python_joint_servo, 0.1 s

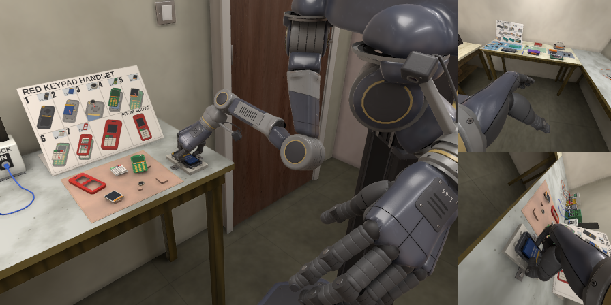R joints -72 30 117 113 11 -73 -100, 424 -294 842, 26 -37 -89, 81 58 -1, 17, tips 17 24 107, 17 68 108, 6 44 65, -10 42 58, -22 41 52. L joints -32 -53 125 135 91 -82 47, 249 421 1136, 61 -33 -72, -52 -85 -5, 96, tips 15 12 123, 21 -106 124, 4 -106 125, -13 -107 122, -28 -104 102. Torso joints 613. Base. Camera 366 669 1401, -7 -87 -49, -100 9 -1
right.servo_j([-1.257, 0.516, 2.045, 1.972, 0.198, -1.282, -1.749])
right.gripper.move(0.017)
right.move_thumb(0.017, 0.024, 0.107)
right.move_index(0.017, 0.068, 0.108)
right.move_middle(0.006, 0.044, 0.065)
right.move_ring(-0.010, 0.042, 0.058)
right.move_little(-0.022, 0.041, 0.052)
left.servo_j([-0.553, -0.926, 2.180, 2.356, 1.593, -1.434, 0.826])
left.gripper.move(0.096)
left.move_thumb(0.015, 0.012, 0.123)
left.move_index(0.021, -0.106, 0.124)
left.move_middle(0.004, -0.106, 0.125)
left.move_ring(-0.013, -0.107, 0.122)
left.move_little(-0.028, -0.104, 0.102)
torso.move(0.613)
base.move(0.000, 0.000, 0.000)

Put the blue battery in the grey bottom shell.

right.servo_j([-1.258, 0.516, 2.045, 1.972, 0.198, -1.282, -1.749])
right.gripper.move(0.002)
right.move_thumb(0.017, 0.026, 0.105)
right.move_index(0.018, 0.064, 0.107)
right.move_middle(0.006, 0.044, 0.066)
right.move_little(-0.021, 0.041, 0.052)
